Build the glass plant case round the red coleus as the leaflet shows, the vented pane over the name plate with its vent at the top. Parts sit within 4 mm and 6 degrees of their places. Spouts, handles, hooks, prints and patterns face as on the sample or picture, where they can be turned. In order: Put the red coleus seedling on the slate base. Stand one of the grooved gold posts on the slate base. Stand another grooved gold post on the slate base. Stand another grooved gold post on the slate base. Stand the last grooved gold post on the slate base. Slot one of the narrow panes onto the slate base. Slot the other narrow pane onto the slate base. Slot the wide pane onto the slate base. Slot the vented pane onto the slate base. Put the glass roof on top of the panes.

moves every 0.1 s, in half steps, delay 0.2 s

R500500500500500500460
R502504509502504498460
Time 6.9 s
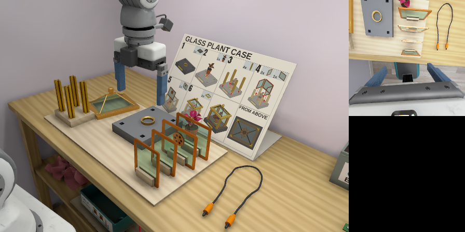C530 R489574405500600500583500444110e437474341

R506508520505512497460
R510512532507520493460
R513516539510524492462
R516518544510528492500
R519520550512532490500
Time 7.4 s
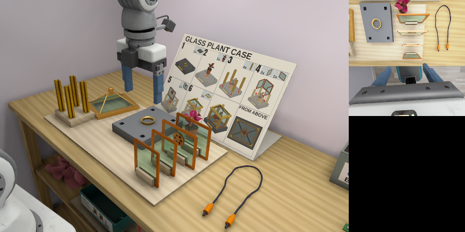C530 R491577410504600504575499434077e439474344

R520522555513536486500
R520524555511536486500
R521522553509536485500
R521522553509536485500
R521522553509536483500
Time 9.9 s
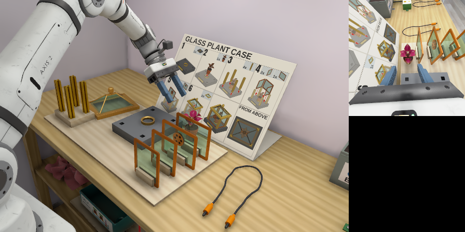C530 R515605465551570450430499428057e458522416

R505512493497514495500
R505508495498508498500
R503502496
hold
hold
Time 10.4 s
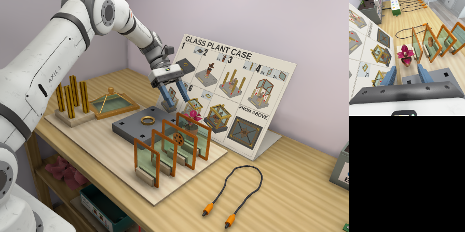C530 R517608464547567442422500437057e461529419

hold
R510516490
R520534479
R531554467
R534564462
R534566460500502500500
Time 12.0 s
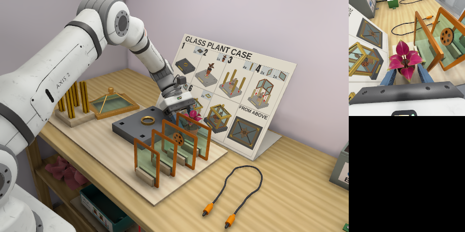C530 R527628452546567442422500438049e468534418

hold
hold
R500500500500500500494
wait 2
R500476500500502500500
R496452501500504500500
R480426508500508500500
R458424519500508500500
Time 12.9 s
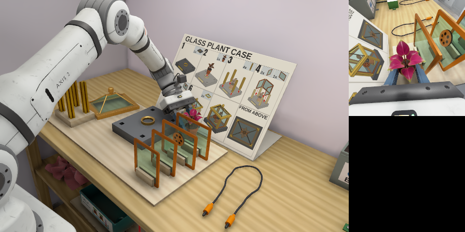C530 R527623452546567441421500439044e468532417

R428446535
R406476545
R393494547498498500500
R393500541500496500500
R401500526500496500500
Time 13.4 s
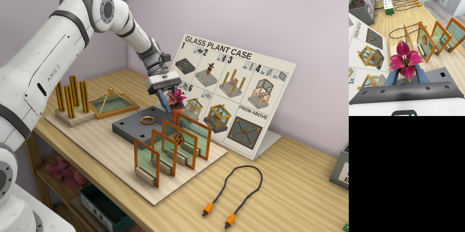C530 R508612461544567440419500441044e457528419

R418504513
R448512504
R473518501
R492514500
R498506500
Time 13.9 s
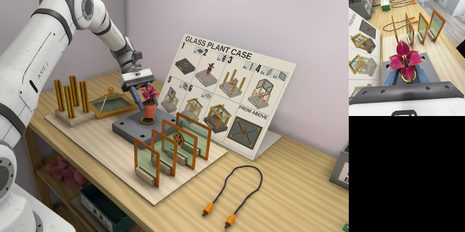C530 R490615464545566440420500440044e448528422

R500500500502498500500
hold
hold
hold
R500504500
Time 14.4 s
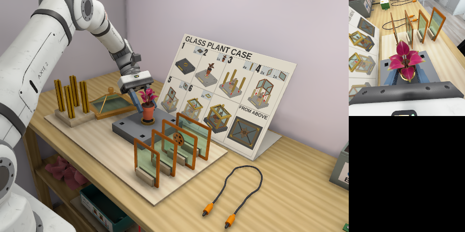C530 R490615465545567441421500439044e448528422

R500510500
R500514500
R502514500
R500514500
R500512498
hold
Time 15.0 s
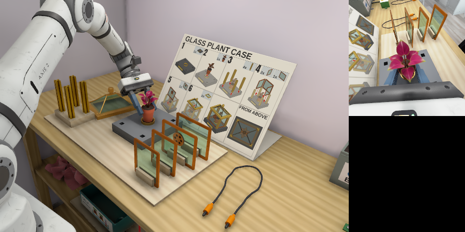C530 R490618465545567441421500439044e448530423

R500502500
hold
hold
R500500500500500500540
R500500500500500500540
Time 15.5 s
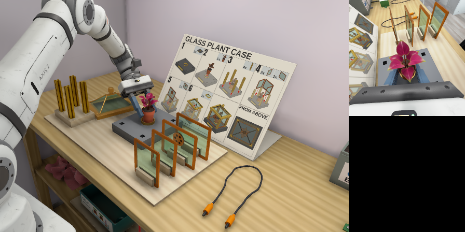C530 R490620465545567441421500439044e448530423

R500500500500500500540
R500500500500500500540
R500500498500500500532
hold
R500498500
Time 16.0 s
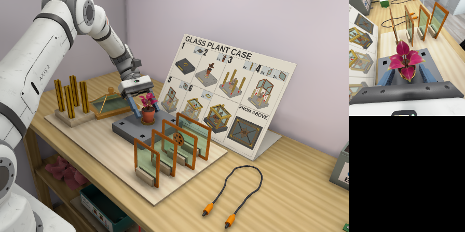C530 R490620465545567441421500439075e448531423

hold
hold
hold
R498478502
R497452504
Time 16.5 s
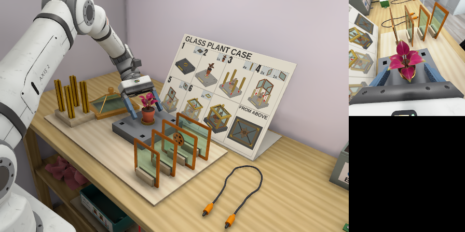C530 R490620465545567441421500439094e448531423

R495420505
R495404507502498500460
R494408511505488505460
R492426513510476510460
R487450514512468512460
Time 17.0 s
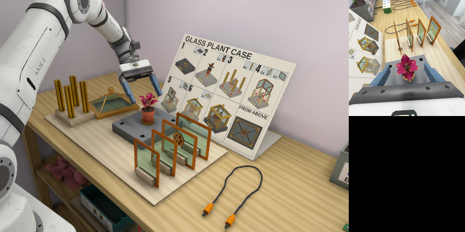C530 R489601466546568444423500436091e446520418

R479468512512466512460
R473482513512466512461
R468488516512466514500
R464492516510466514500
R463494513507466516500
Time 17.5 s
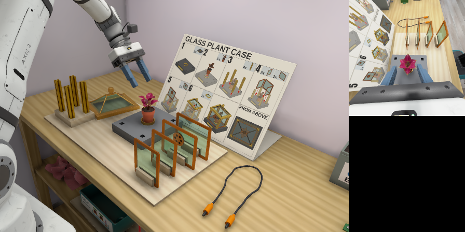C530 R484593469551578464442500418051e442508409

R459496513507464516500
R457498514507464516500
R457500514505466515500
R455502514505466517500
R455502512503466517500
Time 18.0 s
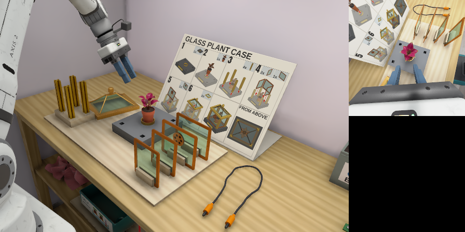C530 R473592473547587487474500404034e437498400

R455500512503466517500
R455500512501466516500
R453502511501464516500
R453502511499464516500
R453500511499466518500
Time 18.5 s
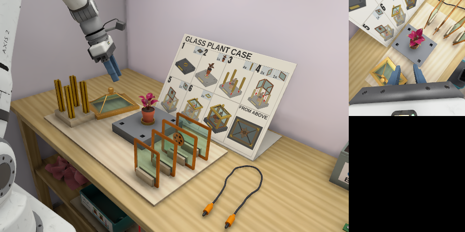C530 R461593477536593501505500400034e435494395

R453500510497466518500
R454500508497466518500
R453500510495464515500
R453500510495464515500
R454500508493466515500
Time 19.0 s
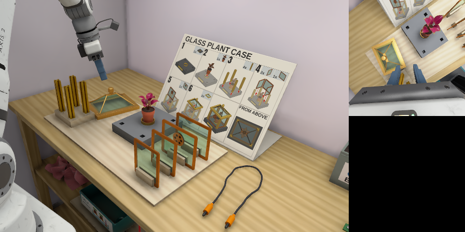C530 R449593479520598507535500406034e433493393

R454500506491466515500
R454502506491466515500
R454504506491466515500
R460506505492470511500
R469510504492476509500
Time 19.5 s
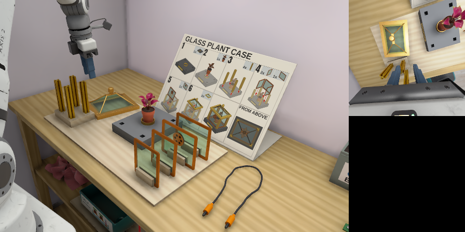C530 R437594481505600504562500422034e432494395

R477512504495484507500
R486514501495490503500
R494508499498494502500
hold
hold
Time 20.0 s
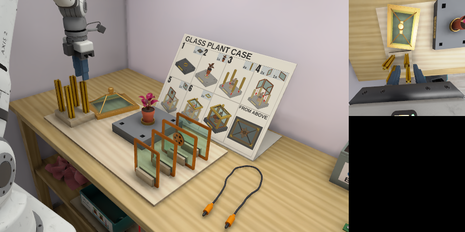C530 R432596481501600499573499431034e431497399

hold
hold
R500518500
R502536500
R502552500
R502552500
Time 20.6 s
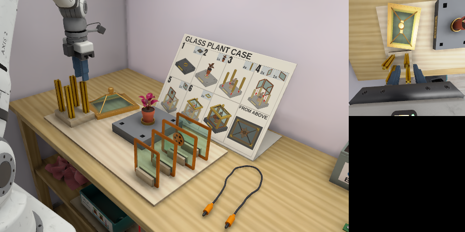C530 R432599481500600500573500431034e431498400

R500542498
R498528498
R500512500
hold
R500500500
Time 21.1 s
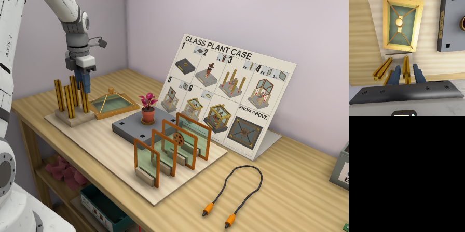C530 R432609481500600499573499431034e431501403

R500500500502500500466
hold
hold
hold
hold
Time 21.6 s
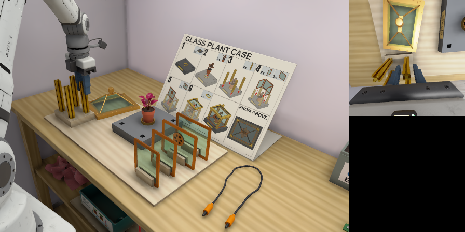C530 R432609481500600500573500431025e431501403

hold
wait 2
R498484500
R498466500
R500454500
R506452499
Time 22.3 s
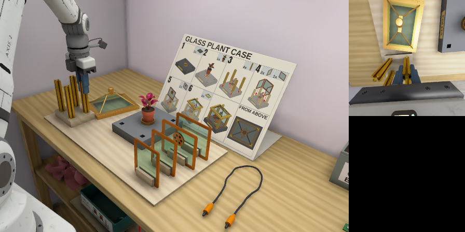C530 R432608482500600500573500431017e431500402

R532458502
R564466504500498500500
R593480505
R604492507
R609500506
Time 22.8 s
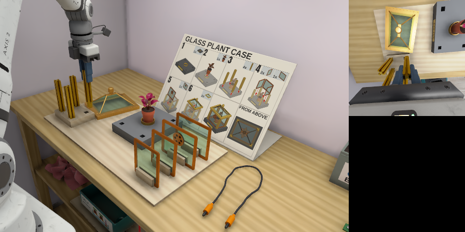C530 R441597482500600500573500432017e436498399

R611500507500502498500
R611498507
R611500507
R611500507
R611500503
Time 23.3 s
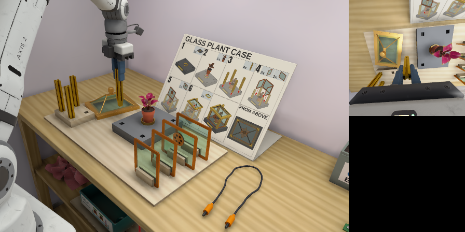C530 R469597484500600500573500431017e449502402

R609498492
R606500479
R597498459
R586500445
R568502440
